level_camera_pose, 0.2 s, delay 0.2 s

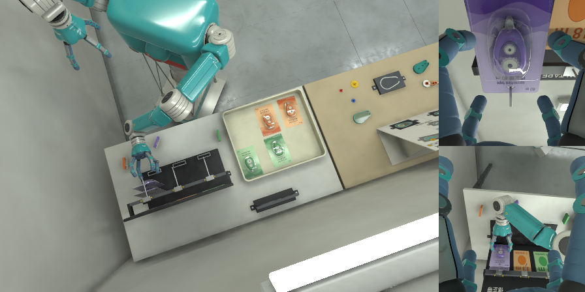R -407 705 417, 0 100 0, 93 0 -37, 126, tips 0 -73 123, 72 0 123, 0 72 123, -72 0 123. L -303 1036 41, 33 -13 -94, 70 70 14, 89, tips 0 51 123, 51 0 123, 0 -51 123, -51 0 123. Base. Camera 1201, 0 99 15, 100 0 0
R398676354500600500593500463126t500500500i500500500m500500500r500500500 L424759260533487406570570514089t500500500i500500500m500500500r500500500 B500500500

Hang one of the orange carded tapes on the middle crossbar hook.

L432759267532507405568568528089r499500500
